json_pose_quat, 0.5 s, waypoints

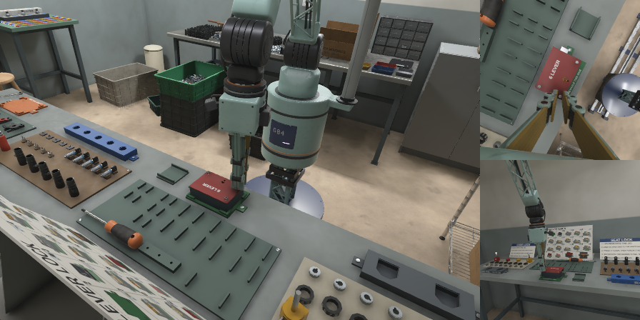R 716 121 918, 0 0 -100, -95 -30 0, 14. Base. Camera 1242 420 1386, -72 -41 -56, -52 85 5
{"arm": {"position": [0.716, 0.121, 0.918], "rotation": [0.002, -0.807, 0.591, -0.001], "gripper": 0.014}, "base": [0.000, 0.000, 0.000]}

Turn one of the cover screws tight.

{"arm": {"rotation": [-0.001, -0.974, 0.228, 0.000]}}
